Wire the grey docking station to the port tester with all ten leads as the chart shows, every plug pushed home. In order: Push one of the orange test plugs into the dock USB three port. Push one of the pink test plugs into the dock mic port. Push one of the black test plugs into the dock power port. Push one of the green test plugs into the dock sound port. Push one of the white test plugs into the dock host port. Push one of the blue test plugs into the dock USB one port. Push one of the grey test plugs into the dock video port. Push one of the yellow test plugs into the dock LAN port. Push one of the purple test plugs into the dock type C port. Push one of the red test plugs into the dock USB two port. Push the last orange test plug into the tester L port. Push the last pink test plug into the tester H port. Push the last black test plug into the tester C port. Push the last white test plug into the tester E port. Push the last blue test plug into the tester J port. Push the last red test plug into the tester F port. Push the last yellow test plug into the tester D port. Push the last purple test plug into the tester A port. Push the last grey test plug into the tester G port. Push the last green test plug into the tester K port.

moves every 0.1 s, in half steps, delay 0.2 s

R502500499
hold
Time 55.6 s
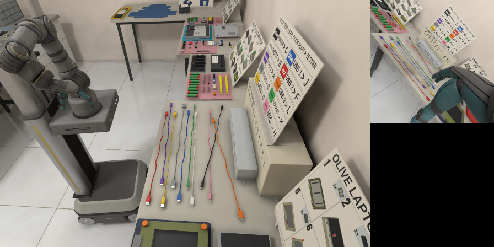C542 R409612400500600500600500505081t513490603i520589604m505590605e363571471

Ri501500500
Rm501500500
Ri502500500m502500500
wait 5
R503494501
R503482501e498482501
R503462501e498464501
R502446499e500448500
R502436499e502446499
R503438501e502446499
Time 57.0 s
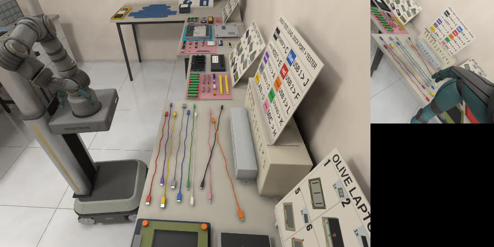C542 R409609400500600500600500505081t513490603i520589604m505590605e363568471

R503442501e500448500
R503450501e500448500
R502462499e498448501
hold
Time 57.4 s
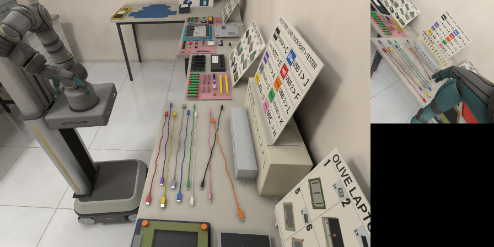C542 R409599400500600500600500505081t513490603i520589604m505590605e363559471

hold
hold
hold
hold
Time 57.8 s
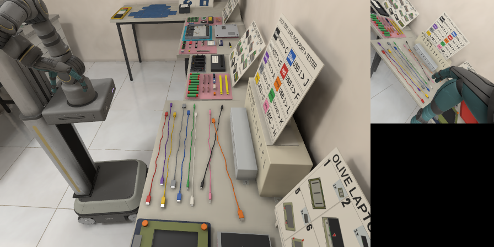C542 R409594400500600500600500505081t513490603i520589604m505590605e363552471

hold
B502497499
B509491497
R503500498 B518482493
B527472490
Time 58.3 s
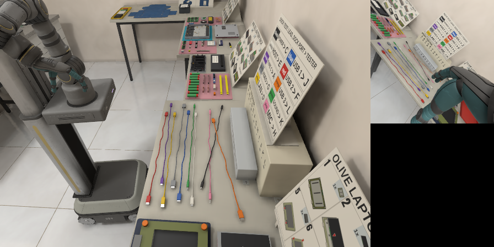C542 R409594400500600500600500504081t513490603i520589604m505590605e364552470

B534464487
B540458485
B543454484
B545451483
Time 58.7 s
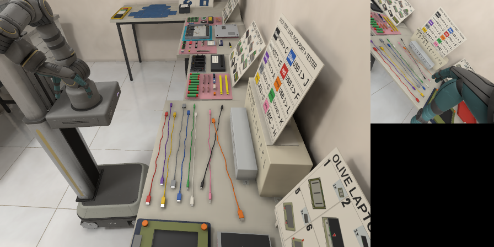C542 R417594389500600500600500502081t513490603i520589604m505590605e374552461

B546451483
B545453483
B541457485
B535463487
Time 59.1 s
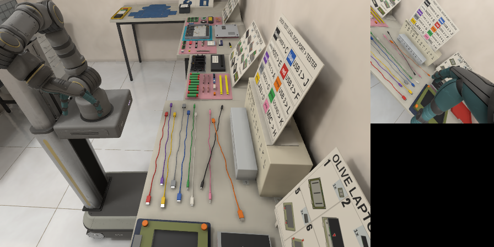C542 R432594367500600500600500497081t513490603i520589604m505590605e392552441

B527470490
B519479493
B511489496
hold
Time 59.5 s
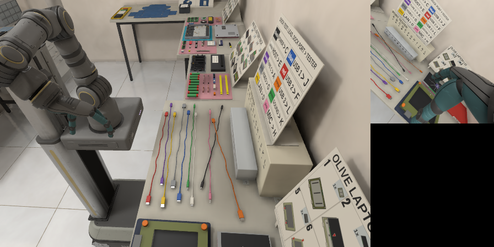C542 R444594348500600500600500493081t513490603i520589604m505590605e406552424

hold
hold
hold
hold
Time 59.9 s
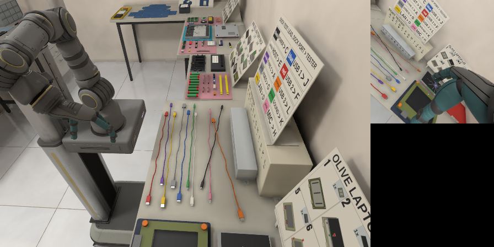C542 R445594345500600500600500493081t513490603i520589604m505590605e408552421

hold
R504502502i500499500
R510508512t500506501i500491501m500494500
R519518526t500511501i500486501m500488500
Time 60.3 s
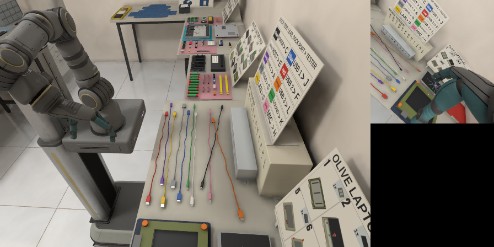C542 R445594345500600500600500493081t513490603i520588604m505590605e408552421

R531530542t500512501i500486501m500488500
R541540557500498500500t500512500i500488500m500488500
R555552574t500511500i500489500m500488500
R562560589t500512500i500490500m500488500
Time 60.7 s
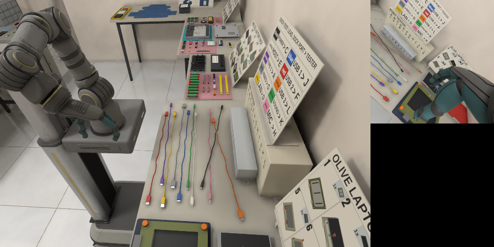C542 R448598350500600500600500493062t513501605i520574606m505578605e403553424

R569566596503498501500t500512500i500488500m500488500
R571568600503496501500t500511500i500494500m500489500
R571570600t500509500i500495500m500495500
R571570600502496499500t500503500m500496500
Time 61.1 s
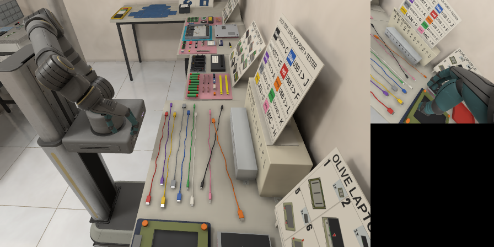C542 R459608365500600500600500494034t513515605i520560606m505563605e393556430

R568570599m500499500
R571570597t500505499i500496499m500495499
R579570587502498499500t500502500i500499500m500499500
R592568577t500501500
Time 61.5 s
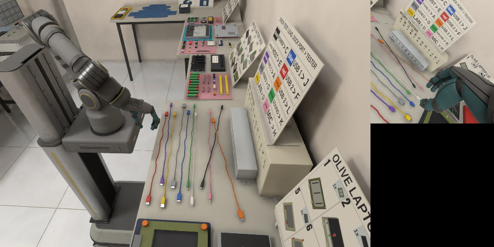C542 R471620382500600501600500496025t513520605i520557606m505558605e390557433

R599568572502496499500
R600566574i500501500
R592564584502498499500
R584562591502498499500
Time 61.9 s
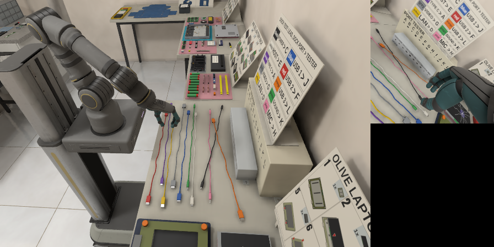C542 R488633398500600502600501497022t513522605i520557606m505557605e399554428

R574564600503498498500
R562564605
R550568611502498499500
R540566610502498499500
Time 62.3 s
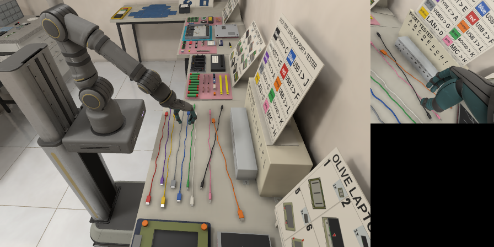C542 R500643412500600502600500498023t513522605i520557606m505557605e410552426

R529554590
R522538564502498499500
R516528544
R512526537e536506489
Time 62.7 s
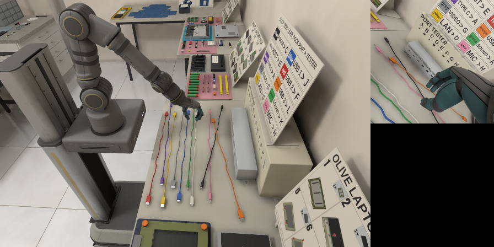C542 R506654429500600503600500499023t513522605i520557606m505557605e423552427

R514524536502498499500e535508480
R521526544e544512472
R537538564e573522473
R549548576502498499500e590532481
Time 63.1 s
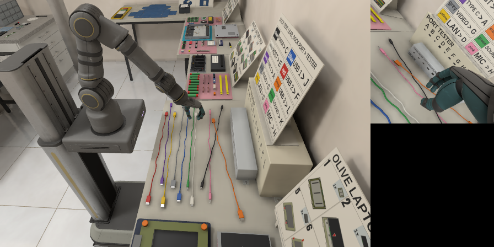C542 R508659436500600503600500500023t513522605i520557606m505557605e429553427

R547546570502498499500
R537536555
R528526539502498499500
R521518529
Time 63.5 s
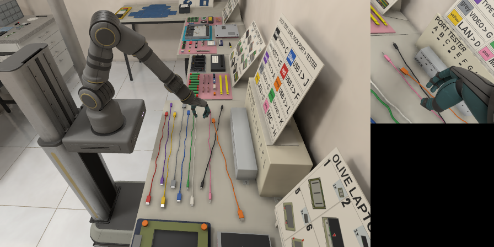C542 R515667447500600503600500501023t513522605i520557606m505557605e443558423

R514512517
hold
hold
R502498499
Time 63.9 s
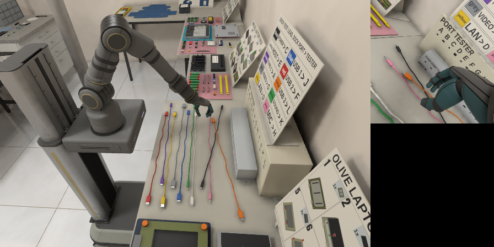C542 R518670452500600504600500501023t513522605i520557606m505557605e450562423

hold
R507500503
R526508519
R547520536503498501500
R565538553
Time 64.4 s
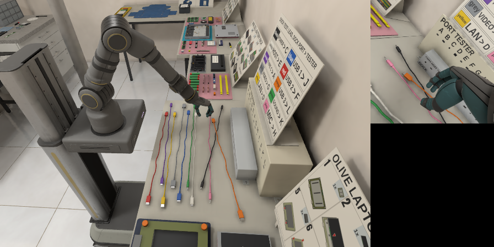C542 R519670453500600504600500502023t513522605i520557606m505557605e451562424

R570548557
R561550551
R547544536
R527526520
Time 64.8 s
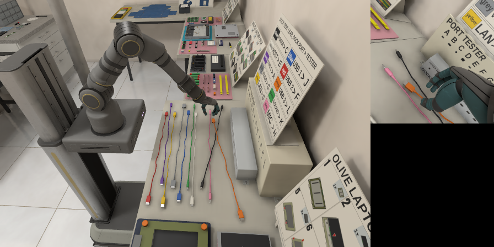C542 R528675460499600505600501502023t513522605i520557606m505557605e460569426

R513512509
hold
hold
hold
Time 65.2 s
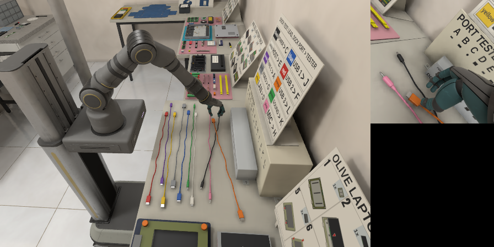C542 R534681465499600505600500502023t513522605i520557606m505557605e466576429

hold
hold
R501498497
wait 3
R499508487500498500500t500504500i500495500m500496500
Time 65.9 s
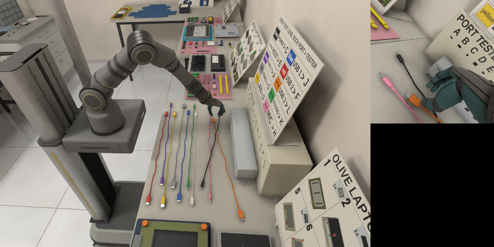C542 R534681465500600505600500502023t513522605i520557606m505557605e466576428

R497518473500496500500t500505499i500497499m500498499
R495528463500494500500t501516495i499492497m500492497
R495534463500494500500t500503500i500498500m500497500
R496542472t501508498i499495499m500495499
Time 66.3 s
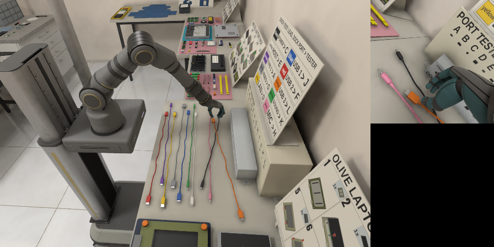C542 R534683463500600505600500504016t513525604i520553605m505555605e466576427

R497548481t501510496i499494498m500495498
R501538490t501506498i500497499m500498499
Rt500493502i501505501m500505501
Rt499484504i501510502m500510502
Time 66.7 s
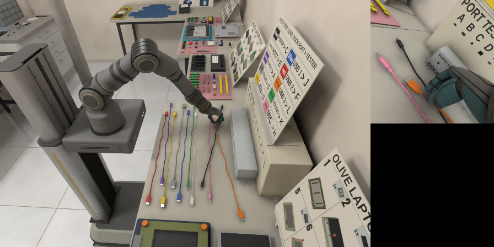C542 R533691458499600505600500506000t514538600i519547603m505548603e470582422

R500502500t499483504i501509502m500510503
R500504507t498482503m500508502
R497504518t498482503m500504501
R496506527t498483503i500501500
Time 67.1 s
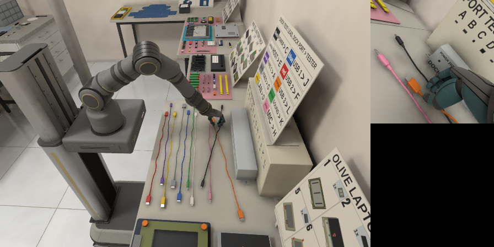C542 R534691458500600505600500506015t514529602i520557605m505558605e470582422

R495506529t500484502m500499500e506508510
R493508530t502486502
R495508529t504487502
R495508522t506490502
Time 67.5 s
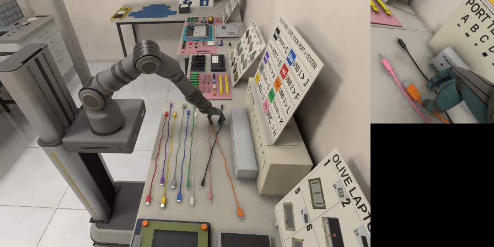C542 R534691461500600505600500506025t508520604i520558605m505559606e471582424

Rt508492501
Rt510495501
Rt511497501
Rt511498501
